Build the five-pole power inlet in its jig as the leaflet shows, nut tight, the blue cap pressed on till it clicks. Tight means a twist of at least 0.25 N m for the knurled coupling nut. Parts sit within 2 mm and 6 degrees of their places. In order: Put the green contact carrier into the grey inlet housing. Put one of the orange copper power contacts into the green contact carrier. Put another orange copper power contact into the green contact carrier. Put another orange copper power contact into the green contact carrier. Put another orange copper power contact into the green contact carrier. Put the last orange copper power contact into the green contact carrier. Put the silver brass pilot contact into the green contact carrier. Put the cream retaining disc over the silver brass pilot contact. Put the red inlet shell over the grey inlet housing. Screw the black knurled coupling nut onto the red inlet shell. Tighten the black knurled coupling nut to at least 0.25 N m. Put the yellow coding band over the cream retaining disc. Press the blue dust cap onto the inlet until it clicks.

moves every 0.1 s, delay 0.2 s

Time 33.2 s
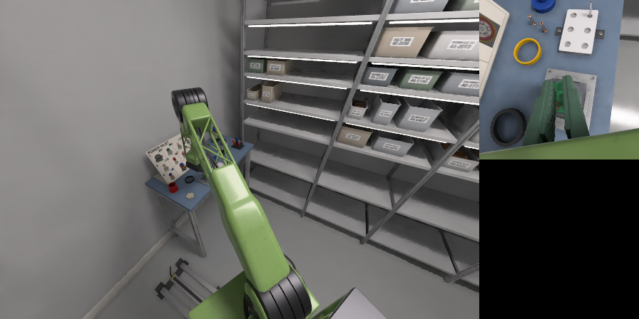C538 R432710496509573568599500487012e449558412

R499511553502498500540
R499512554503498500530
R499512553503498500500
R499512550503498500500
R499514536502498500500
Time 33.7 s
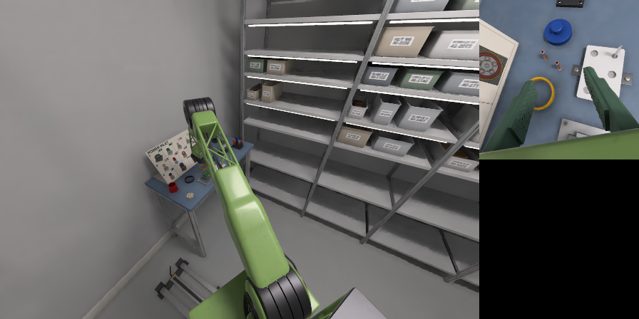C538 R432715525507570571600500491064e455574423

R499515520
R500510508501499500500
hold
hold
hold
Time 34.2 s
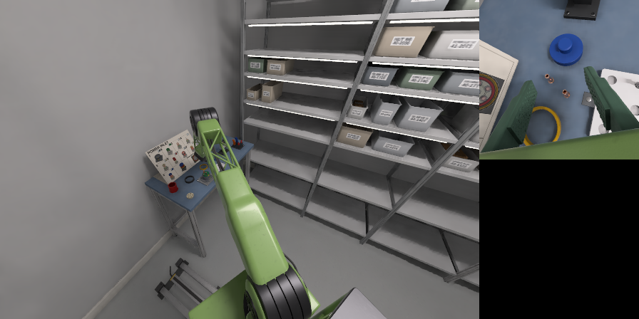C538 R431720536506569573600500493064e456584428

hold
hold
R500506503500502500461
R501512506500504500500
R501516506500504500500
R502515503
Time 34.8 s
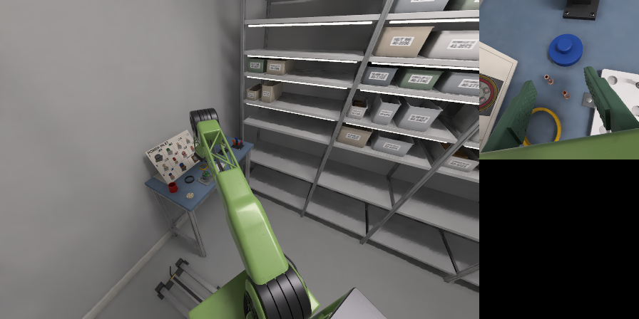C538 R431723537508568572599500490056e455587428

R501515501500501500500
R500516500
R500514500
R500510500
hold
